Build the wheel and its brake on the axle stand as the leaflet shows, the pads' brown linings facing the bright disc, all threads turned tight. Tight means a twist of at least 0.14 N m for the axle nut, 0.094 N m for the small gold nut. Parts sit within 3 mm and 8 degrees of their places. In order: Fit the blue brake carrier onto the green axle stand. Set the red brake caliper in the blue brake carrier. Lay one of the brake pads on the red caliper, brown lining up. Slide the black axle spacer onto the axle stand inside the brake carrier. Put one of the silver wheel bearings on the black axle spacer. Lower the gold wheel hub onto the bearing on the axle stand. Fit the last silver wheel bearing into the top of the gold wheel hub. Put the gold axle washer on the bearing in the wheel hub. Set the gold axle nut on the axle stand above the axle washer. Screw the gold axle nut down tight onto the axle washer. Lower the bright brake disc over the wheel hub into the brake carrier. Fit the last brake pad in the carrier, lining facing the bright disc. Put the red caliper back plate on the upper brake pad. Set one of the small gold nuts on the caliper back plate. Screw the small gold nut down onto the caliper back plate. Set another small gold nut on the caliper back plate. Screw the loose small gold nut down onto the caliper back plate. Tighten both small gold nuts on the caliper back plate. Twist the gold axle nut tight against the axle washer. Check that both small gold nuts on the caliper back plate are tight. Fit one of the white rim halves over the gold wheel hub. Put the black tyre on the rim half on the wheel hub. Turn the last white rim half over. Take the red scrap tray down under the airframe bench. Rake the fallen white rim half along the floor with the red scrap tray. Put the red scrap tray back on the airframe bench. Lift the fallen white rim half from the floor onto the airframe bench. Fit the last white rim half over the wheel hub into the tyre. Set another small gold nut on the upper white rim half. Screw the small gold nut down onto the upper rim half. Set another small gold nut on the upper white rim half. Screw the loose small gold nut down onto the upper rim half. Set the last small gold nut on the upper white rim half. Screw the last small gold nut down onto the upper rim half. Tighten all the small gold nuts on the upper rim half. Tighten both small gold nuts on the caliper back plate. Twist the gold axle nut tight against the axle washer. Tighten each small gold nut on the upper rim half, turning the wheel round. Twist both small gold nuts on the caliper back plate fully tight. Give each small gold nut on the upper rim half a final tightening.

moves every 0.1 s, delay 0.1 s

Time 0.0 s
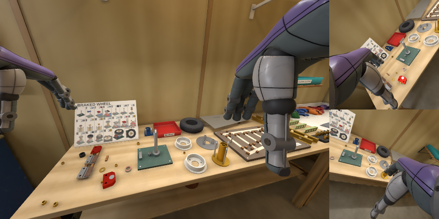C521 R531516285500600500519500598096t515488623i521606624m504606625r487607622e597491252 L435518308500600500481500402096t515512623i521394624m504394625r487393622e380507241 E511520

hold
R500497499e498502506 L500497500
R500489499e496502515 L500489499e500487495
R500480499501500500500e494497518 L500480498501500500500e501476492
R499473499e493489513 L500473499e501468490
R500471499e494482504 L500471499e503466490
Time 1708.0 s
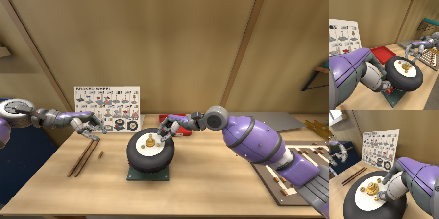C535 R498582329433570475463497593012t515527625i515566625m507544574r490540566e595569274 L440574324567567468457500410009t515470625i515436625m506456574r490460566e379546247 E500534

R495503484504517502500
R496507490503513501500
R498511495502507501500
R500508499
hold
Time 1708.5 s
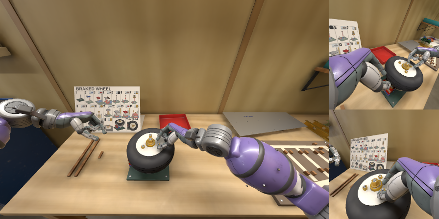C535 R496586324428569494484492598012t515527625i515566625m507544574r490540566e597576266 L440574324567567468457500410009t515470625i515436625m506456574r490460566e379546247 E500534

hold
R500503500
R500505500500499500500
R500506499
R500506499500499500500
hold
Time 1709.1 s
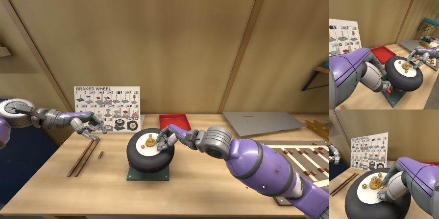C535 R496587324428569494483491598012t516528625i515566625m507544574r490540566e597577265 L440573324567567468457500410009t515470625i515436625m506456574r490460566e379546247 E500534

Rt497500500
hold
hold
R500504501t495500499
hold
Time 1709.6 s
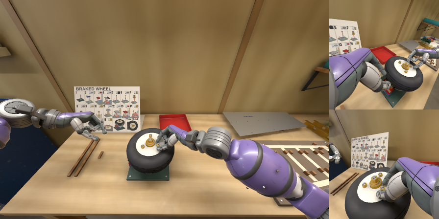C535 R496587324428569493482491598011t518529625i515566625m507544574r490540566e597577265 L440574324567567468457500410009t515470625i515436625m506456574r490460566e379546247 E500534

Rt494499499
Rt493500500
hold
Rt492500500
Rt494501500i500498500
Rt497504500i501495500
hold
Rt497505500i500495500
Rt497504500i500495500
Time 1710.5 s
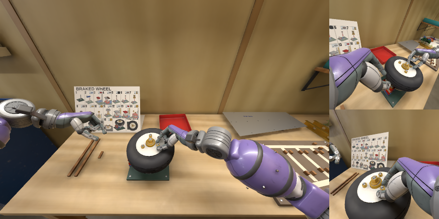C535 R496587324428569493482491598008t518530624i516562625m507544574r490540566e597577265 L440574324567567468457500410009t515470625i515436625m506456574r490460566e379546247 E500534

Rt496504500i500495500
Rt496505500i500499500
Rt497504498i501496498
Rt497509497i501490497m500500498r500500498
Rt498514495i503485495m500500497r500500497
R500503500m500500497
Rt498515495i503486494m500500497r500500497
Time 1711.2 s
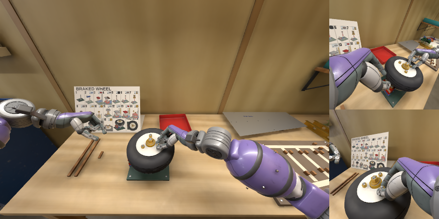C535 R496587324428569493482491598002t519534624i516557626m507544572r490540563e597577265 L440573324567567468457500410009t515470625i515436625m506456574r490460566e379546247 E500534

Rm500500497r500500497
Rm500500497
Rm500500497r500501497
Rt498517494i501482493m500500497
R500503500500502499500t499525489i503474488m500500497r500501497
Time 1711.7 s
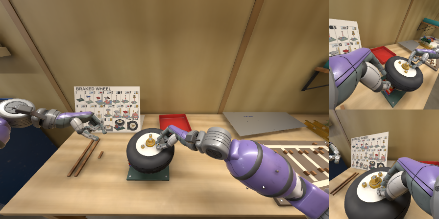C535 R496588324428569493482491598001t519534624i517558625m507544567r490541559e597577264 L440573324567567468457500410009t515470625i515436625m506456574r490460566e379546247 E500534

R500503500500504499500t500527488i505473487m500500497r500501498
R499503499500506500500m500501498
R500502499500508500500t500523490m500501498r500501499
R500502499500510500500e494510495
R499503499500511499500
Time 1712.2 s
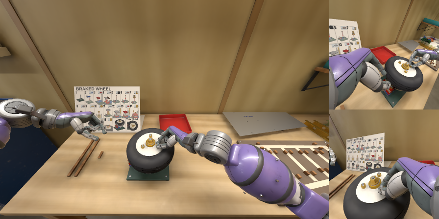C535 R496588324428569500492491599000t518538623i517555625m507545563r490542556e596580263 L440573324567567468457500410009t515470625i515436625m506456574r490460566e379546247 E500534

R499503499500512499500
R499503499499513500500
R499503499499513500500
R499503499500513500500
R499503500500509500500
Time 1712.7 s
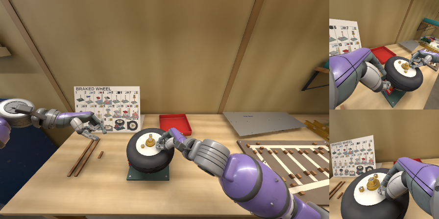C535 R496587323429569515513491599000t517537623i517557625m507545563r490543556e590586261 L440573324567567468457500410009t515470625i515436625m506456574r490460566e379546247 E500534

R500503501
hold
R500504501
Rt502520493i503479491
R500502501t501507498i501493498
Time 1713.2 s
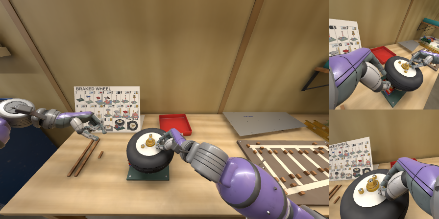C535 R496587323430569519518491598000t517536624i517557625m507545563r490543556e588588260 L440573324567567468457500410009t515470625i515436625m506456574r490460566e379546247 E500534

R500500501t500500499i501500500
Rt499499500i501501500
Rt500499500i500502500
Rt500499500i500502500
Rt500496500i500506500m500500502r500499501
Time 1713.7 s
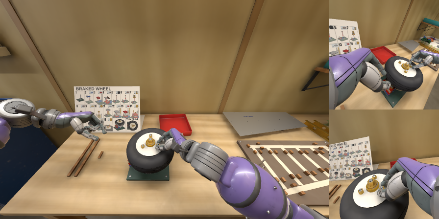C535 R496587323430569519518491598005t517533624i517559626m507545563r490543556e587588260 L440573324567567468457500410009t515470625i515436625m506456574r490460566e379546247 E500534

R499500500t499495500i499505500r500499505
Rt498495500m500498507r500498506
Rt498496500m500498508r500498506
Rt498497500r500499505
Rt497497501i499500500m499500505
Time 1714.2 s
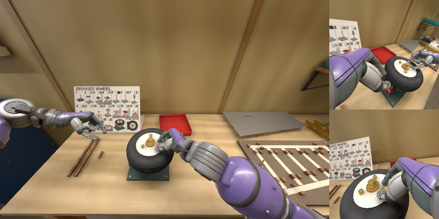C535 R496587323430569519518491598011t516528624i516565626m507543571r490540563e587588260 L440573324567567468457500410009t515470625i515436625m506456574r490460566e379546247 E500534

R500500500500499499500m500500502
R500500500500495500500m500501502
R500500500500491500500
R501500501500488500500t498499500
R500500501500487500500t497499500
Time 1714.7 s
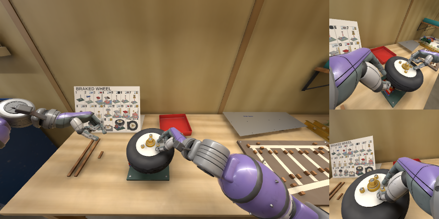C535 R496587323429569513510491599013t515527625i515565626m507544574r490540565e589587261 L440573324567567468457500410009t515470625i515436625m506456574r490460566e379546247 E500534

R500500501500491500500
Rr500500501
Rt498500500
hold
R500501500
R500502500t498500500
R500504499
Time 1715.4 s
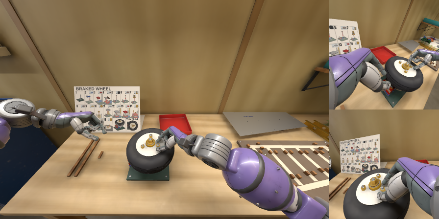C535 R496586323428569505499491600013t515527625i515565626m506544574r490540566e593583262 L440573324567567468457500410009t515470625i515436625m506456574r490460566e379546247 E500534

R500505499t498500500e502499498
R500506500e502499499
Rt497500500
hold
Rt495499500
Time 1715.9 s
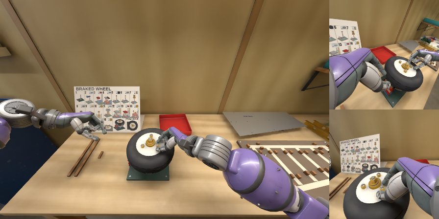C535 R496587323428569505499492600011t518528624i515565626m506544574r490540566e594582262 L440574324567567468457500410009t515470625i515436625m506456574r490460566e379546247 E500534

Rt494499500
Rt493499499
hold
Rt492499500
Rt491500500
hold
Rt491499500
Rt490499500
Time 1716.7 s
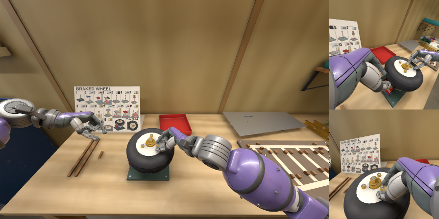C535 R496587323428569505499492600011t517528624i515565626m506544574r490540566e594582262 L440573324567567468457500410009t515470625i515436625m506456574r490460566e379546247 E500534

hold
Rt490499499
Rt490499499
Rt490499499
Rt489499499
hold
Rt496504500i501493500
Rt498504500
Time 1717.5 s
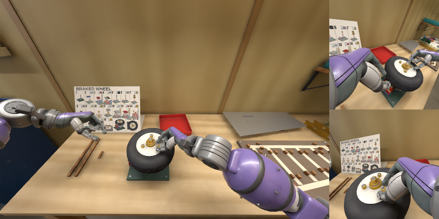C535 R496587323427569505499492600011t516528624i515565626m506544574r490540566e594582262 L440573324567567468457500410009t515470625i515436625m506456574r490460566e379546247 E500534

Rt499504500i501493499
Rt497504500i500498499
Rt497504500
Rt496504500
Rt496505500
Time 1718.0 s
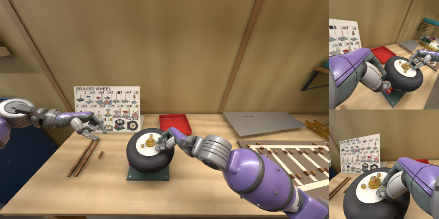C535 R496587323428569505499492600004t519533625i516559626m506544574r490540566e594582262 L440573324567567468457500410009t515470625i515436625m506456574r490460566e379546247 E500534

Rt496505500
Rt496506499
Rt496504498i500497499
Rt497509497i501492498m500499498r500500498
Rt497514495i502487496m500500497r500500497
Rt498517495i503486495m500500497
Rm500500497r500500497
Ri502486495m500500497r500500497
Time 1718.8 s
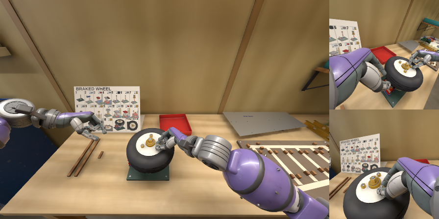C535 R496587323428569505499491600000t519537624i517557625m507544572r490540563e594582262 L440573324567567468457500410009t515470625i515436625m506456574r490460566e379546247 E500534

Rm500500497
Rm500500497r500501497
R499503500500501500500t499519492i504482492m500500497
R500503500500503500500t500526488i505476488m500500497r500501497
R499503500500505499500i502475487m500500497
R499502500500507499500t500525488m500500497r500501498
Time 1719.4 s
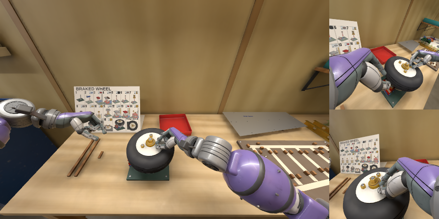C535 R496588323428569507501491600000t518540624i521555625m507544566r490541559e594583261 L440573324567567468457500410009t515470625i515436625m506456574r490460566e379546247 E500534

R500504499499509499500t499522489i503477488m500501498
R503504499499510500500t497517491i503480490r500501499
R503504498499511500500r500501499
R502505498500511499500t492493504i498507502m500499511r500498510
R500505498500512499500t492494504
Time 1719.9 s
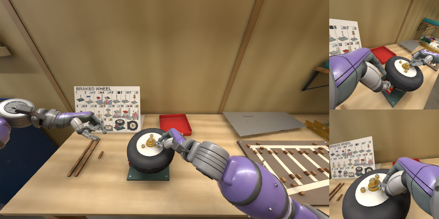C535 R496587323429568518516491598000t523548620i517552623m507545563r490543556e588588260 L440573324567567468457500410009t515470625i515436625m506456574r490460566e379546247 E500534

R500506499499512499500t492496503
R501506500498513499500t494502499i501496499m499500502r500500501
R501506499499514499500t496515493i502485494m500500497r500500497
R501506499499512499500t498525487i504477489e483509498
R501506499499507499500m500500497r500500497
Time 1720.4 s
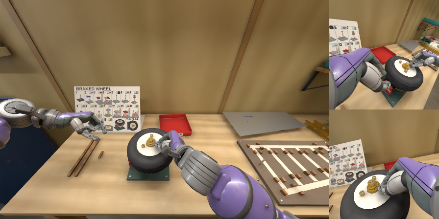C535 R496587323435568532536490593000t521543624i517553624m506544573r490540565e579594258 L440573324567567468457500410009t515470625i515436625m506456574r490460566e380546247 E500534

Rt497521489m500500497r500500497
Rm500500497
Rt492494502i499506502m500500504r500500504
R501505500t491485502i498509502m500501504
R501503500t491483502i498513502
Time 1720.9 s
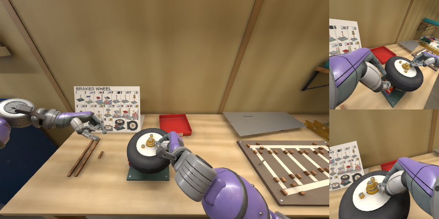C535 R495587323437568536541490590000t524546623i517553624m506544570r490540562e576595258 L440573324567567468457500410009t515470625i515436625m506456574r490460566e379546247 E500534

R502501501t494487500i498514501m500500502
Rt498493500i498515501
R500500500i499505500
Ri500499500
Rt498498500
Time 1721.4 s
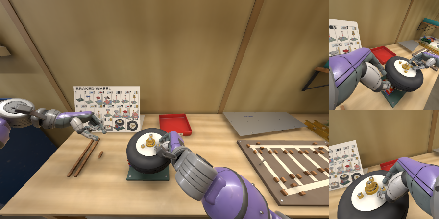C535 R496587322437569536542491590012t516529624i515569625m506544574r490540566e576595258 L440573324567567468457500410009t515470625i515436625m506456574r490460566e379546247 E500534

Ri500497500
hold
Rt499498501
hold
R500500501500497500500t498498501
R500499502500491500500
